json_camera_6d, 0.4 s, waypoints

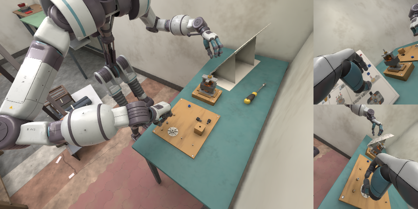R 42 84 773, 25 61 76, 66 -68 33, 0, tips 24 45 134, 28 69 136, 9 55 81. L 374 -323 964, 31 93 20, -19 -15 97, 40, tips 21 -28 153, 30 -89 155, 6 -89 154. Base. Camera 1524, -12 -64 -76
{"right": {"position": [0.042, 0.084, 0.773], "rotation": [-0.711, -0.415, 0.568, 0.657, -0.679, 0.327], "gripper": 0.000, "thumb": [0.024, 0.045, 0.134], "index": [0.028, 0.069, 0.136], "middle": [0.009, 0.055, 0.081]}, "left": {"position": [0.374, -0.323, 0.964], "rotation": [-0.930, 0.342, -0.131, -0.192, -0.149, 0.970], "gripper": 0.040, "thumb": [0.021, -0.028, 0.153], "index": [0.030, -0.089, 0.155], "middle": [0.006, -0.089, 0.154]}, "base": [0.000, 0.000, 0.000]}

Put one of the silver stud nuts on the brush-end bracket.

{"right": {"position": [0.154, -0.037, 0.760], "rotation": [-0.667, -0.235, 0.707, 0.611, -0.715, 0.339], "gripper": 0.000, "thumb": [0.025, 0.050, 0.132], "index": [0.028, 0.066, 0.134], "middle": [0.009, 0.055, 0.081]}, "left": {"position": [0.374, -0.323, 0.964], "rotation": [-0.930, 0.342, -0.131, -0.192, -0.149, 0.970], "gripper": 0.041, "thumb": [0.022, -0.027, 0.153], "index": [0.030, -0.088, 0.154], "middle": [0.005, -0.089, 0.154]}, "base": [0.000, 0.000, 0.000]}
